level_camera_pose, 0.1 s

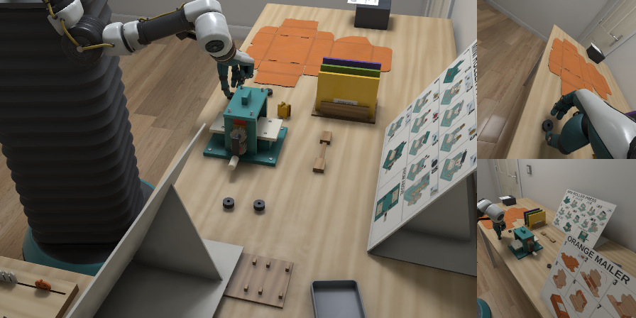R -26 684 1197, -1 100 0, 51 0 86, 29, tips 15 25 124, 24 69 125, 7 69 125, -10 40 66, -21 39 59. Base. Camera 720, -1 61 79, 100 1 0
R493671549499600500551500586029t500500500i500500500m500500500r500500500l500500500 B500500500

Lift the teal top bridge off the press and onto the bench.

R494662544499600500563500578024t500502500i500499500m500499500r499500500l500501500
